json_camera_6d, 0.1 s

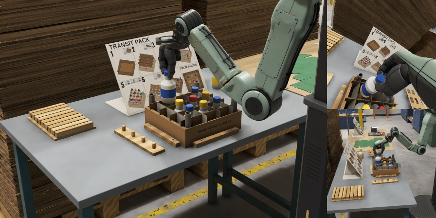R 18 -135 1749, -3 86 51, -31 -49 82, 20, tips 19 35 148, 31 75 150, 8 74 149, -13 52 67. Base. Camera 780, -2 -92 -39
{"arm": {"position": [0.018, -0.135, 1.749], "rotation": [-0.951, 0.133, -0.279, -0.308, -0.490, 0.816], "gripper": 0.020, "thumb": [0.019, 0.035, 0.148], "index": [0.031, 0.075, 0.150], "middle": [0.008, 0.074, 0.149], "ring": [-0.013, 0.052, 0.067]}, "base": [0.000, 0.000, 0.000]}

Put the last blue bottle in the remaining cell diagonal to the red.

{"arm": {"position": [0.020, -0.125, 1.753], "rotation": [-0.951, 0.132, -0.279, -0.307, -0.486, 0.818], "gripper": 0.005, "thumb": [0.021, 0.054, 0.143], "index": [0.029, 0.065, 0.147], "middle": [0.008, 0.068, 0.147], "ring": [-0.014, 0.051, 0.068]}, "base": [0.000, 0.000, 0.000]}
